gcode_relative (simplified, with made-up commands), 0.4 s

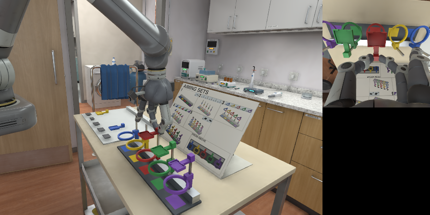R 436 -413 169, 12 2 -99, 27 96 5, 10, tips 0 -18 175, 30 103 173, 0 15 177, -30 95 176. Base. Camera -36 -833 431, 72 63 -29, 67 -74 5

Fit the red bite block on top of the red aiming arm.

G91 G1 X0.1 Y-0.2 Z-9.0 A0.0 B0.0 C0.0 S0.0
